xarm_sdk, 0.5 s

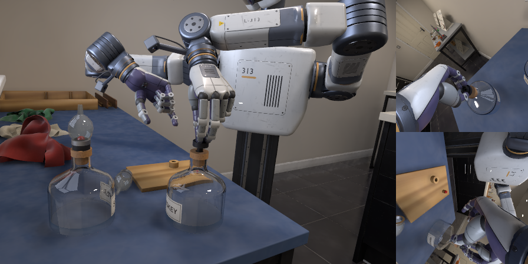R 394 -219 969, 52 55 -66, -80 58 -15, 44, tips 15 6 124, 15 87 125, 6 44 74, -10 40 66, -21 39 59. L 516 -86 982, 3 3 -100, -84 -54 -5, 15, tips 15 -32 124, 24 -62 125, 7 -61 125, -10 -43 55, -22 -42 51. Base. Camera 1057 40 1126, -94 -23 -25, -26 96 7
right.set_servo_cartesian([393.5, -219.0, 969.1, -167.3, 47.4, -116.3])
right.set_gripper_position(393)
right.move_thumb(14.7, 5.9, 124.4)
right.move_index(15.0, 87.1, 125.2)
right.move_middle(6.3, 43.5, 74.5)
right.move_ring(-9.6, 40.2, 66.0)
right.move_little(-21.3, 39.2, 59.2)
left.set_servo_cartesian([516.4, -85.6, 981.5, -177.4, 0.6, -57.5])
left.set_gripper_position(129)
left.move_thumb(15.2, -31.8, 123.9)
left.move_index(23.9, -61.6, 125.0)
left.move_middle(6.5, -61.2, 124.8)
left.move_ring(-10.4, -43.3, 55.4)
left.move_little(-22.0, -41.9, 50.9)
base.move(0.0, 0.0, 0.0)

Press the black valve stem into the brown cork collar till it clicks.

right.set_servo_cartesian([393.7, -219.0, 969.0, -167.3, 47.4, -116.3])
right.set_gripper_position(391)
right.move_thumb(14.7, 5.7, 124.4)
right.move_index(15.0, 87.3, 125.2)
right.move_middle(6.3, 44.0, 74.4)
right.move_ring(-9.6, 40.2, 66.1)
right.move_little(-21.1, 39.4, 59.0)
left.set_servo_cartesian([516.6, -86.2, 961.2, -177.5, 0.0, -57.5])
left.set_gripper_position(3)
left.move_thumb(16.9, -54.2, 115.9)
left.move_index(21.9, -49.3, 121.1)
left.move_middle(5.3, -51.2, 120.8)
left.move_ring(-10.2, -42.8, 55.5)
left.move_little(-21.6, -41.8, 50.9)
base.move(-0.1, -0.1, 0.0)
